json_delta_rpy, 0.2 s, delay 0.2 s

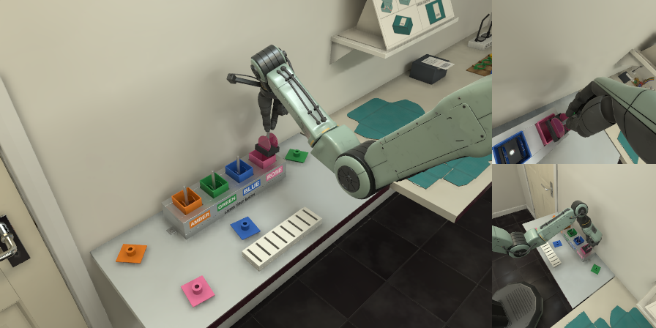R 713 -180 195, 0 9 -100, 44 -89 -8, 0, tips 20 46 149, 31 65 150, 9 62 150, -13 49 74. Base. Camera 34 570 843, 57 -54 -62, -71 -70 -4

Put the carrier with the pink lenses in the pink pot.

{"arm": {"position": {"x": 3.0, "y": 3.0, "z": -1.3}}}
